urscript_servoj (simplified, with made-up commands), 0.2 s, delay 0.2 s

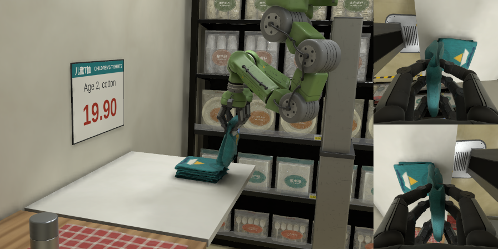R joints -35 -56 63 113 125 144 -21, 271 -55 221, 12 12 -99, -99 0 -12, 5, tips 19 -12 145, 18 9 145, -18 10 145, -18 -11 145. L joints -35 -56 63 113 126 143 -21, 271 52 221, 11 -13 -99, 99 0 11, 3, tips 18 11 145, 18 -9 145, -18 -11 146, -18 9 145. Torso joints 838. Base. Camera -70 1642 544, 30 -93 -19, -95 -31 3
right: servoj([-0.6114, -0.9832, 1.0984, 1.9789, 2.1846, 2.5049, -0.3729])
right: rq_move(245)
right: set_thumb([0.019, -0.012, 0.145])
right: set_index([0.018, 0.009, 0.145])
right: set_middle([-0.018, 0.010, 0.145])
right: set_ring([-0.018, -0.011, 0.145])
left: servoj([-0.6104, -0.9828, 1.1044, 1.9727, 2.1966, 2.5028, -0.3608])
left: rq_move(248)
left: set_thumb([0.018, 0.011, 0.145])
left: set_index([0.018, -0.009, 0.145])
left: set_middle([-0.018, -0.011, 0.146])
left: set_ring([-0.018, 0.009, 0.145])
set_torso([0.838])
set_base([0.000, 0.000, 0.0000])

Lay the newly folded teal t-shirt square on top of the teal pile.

right: servoj([-0.5701, -0.9464, 1.0790, 1.9253, 2.2184, 2.5037, -0.3920])
right: rq_move(255)
right: set_thumb([0.019, -0.004, 0.142])
right: set_index([0.018, -0.003, 0.139])
right: set_middle([-0.018, -0.004, 0.139])
right: set_ring([-0.018, 0.002, 0.140])
left: servoj([-0.5745, -0.9467, 1.0889, 1.9152, 2.2267, 2.5003, -0.3864])
left: rq_move(255)
left: set_thumb([0.018, 0.003, 0.141])
left: set_index([0.018, 0.005, 0.139])
left: set_middle([-0.018, 0.004, 0.139])
left: set_ring([-0.018, -0.005, 0.139])
